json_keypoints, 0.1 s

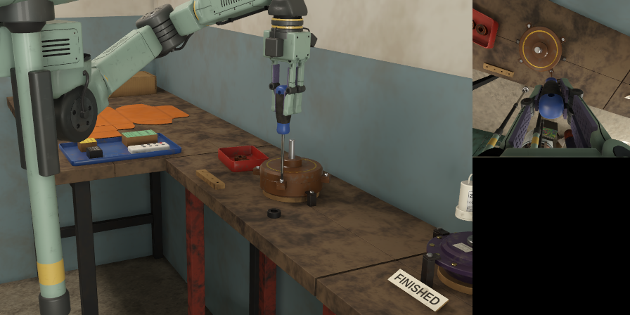R 591 -260 1020, -2 0 -100, -3 -100 0, 31. Base. Camera -400 -1068 1282, 69 66 -28, 69 -72 0
{"arm": {"points": [592.7, -260.1, 1139.8, 591.4, -234.6, 1019.8, 589.8, -285.3, 1019.8]}, "base": [0.0, 0.0, 0.000]}

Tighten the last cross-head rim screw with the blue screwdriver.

{"arm": {"points": [590.9, -261.1, 1138.8, 599.7, -242.0, 1018.8, 578.7, -277.9, 1018.8]}}
